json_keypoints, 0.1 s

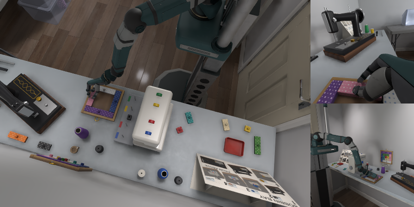R 547 454 33, 7 75 -65, 100 -9 -1, 4, tips 15 32 124, 16 58 125, 7 44 68. Base. Camera 104 769 1141, 5 -33 -94, -96 -28 5
{"arm": {"points": [538.7, 363.8, 111.8, 534.9, 455.4, 33.4, 558.8, 453.1, 33.3], "thumb": [15.4, 31.9, 124.1], "index": [15.8, 57.7, 125.5], "middle": [6.8, 44.3, 67.5]}, "base": [0.0, 0.0, 0.000]}

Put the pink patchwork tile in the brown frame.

{"arm": {"points": [538.6, 363.9, 111.8, 533.4, 455.6, 33.5, 560.2, 453.0, 33.3], "thumb": [15.4, 29.0, 124.1], "index": [15.8, 60.7, 125.5], "middle": [6.8, 44.3, 67.6]}}
